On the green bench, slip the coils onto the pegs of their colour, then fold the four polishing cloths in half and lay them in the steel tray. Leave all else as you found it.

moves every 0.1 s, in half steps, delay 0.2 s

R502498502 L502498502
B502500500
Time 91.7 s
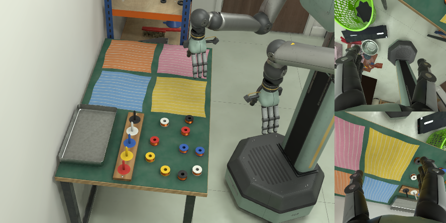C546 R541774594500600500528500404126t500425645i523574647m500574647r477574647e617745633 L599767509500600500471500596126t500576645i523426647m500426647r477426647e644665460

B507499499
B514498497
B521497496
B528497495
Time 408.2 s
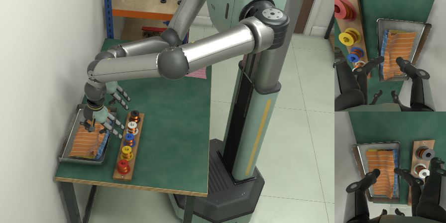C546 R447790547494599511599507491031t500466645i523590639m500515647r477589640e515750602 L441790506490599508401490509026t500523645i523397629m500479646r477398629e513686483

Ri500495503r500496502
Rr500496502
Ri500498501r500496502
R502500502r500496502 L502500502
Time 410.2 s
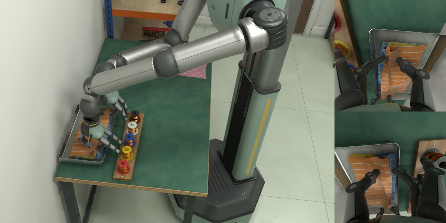C546 R449809549500600500599500490027t500466645i523574646m500510647r477574647e519753605 L438809502496600504401495510026t500523645i523397629m500479646r477398629e509703504

Lt500498500m500501500
R502502502 L506504502t500495500m500504500
R502508502 L508508499
R502510504 L508510501t500495500m500504500
R502510504 L508508501t500495500m500504500
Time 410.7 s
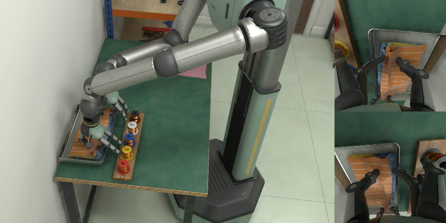C546 R449810549500600500599500490027t500466645i523574646m500510647r477574647e519753605 L438810502496600504401495510022t500520645i523397629m500481646r477398629e510703505

R502510502 L506504502t500495500m500504500
R500508502 Lt500495500m500504500
R498504502 Lt500495500m500505500
R496502502m500500501 Lt500495500
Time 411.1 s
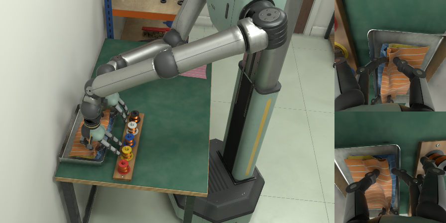C546 R449813549500600500599500490026t500466645i523574646m500509646r477574647e518753606 L438812502496600504401495510011t500514645i523397629m500486646r477398629e510706507

R496500502m500501501 Lt500495500m500505500
R496498502m500501501 Lt500495500m500505500
R496496502 L506496502t500495500m500505500
R496496502 Lt500495500m500505500
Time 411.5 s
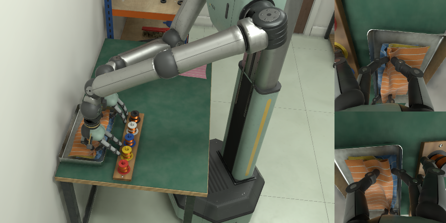C546 R448813549500600500599500490026t500466645i523574646m500510647r477574647e517753606 L438812502496600504401495510001t500509645i523397629m500490647r477398629e510706507

R496496502 Lt500494499m500507499
R498496500 Lt500493499m500508499
R498494500 Lt500494497m500509496
Lt500489495i500503502m500517492r500504504
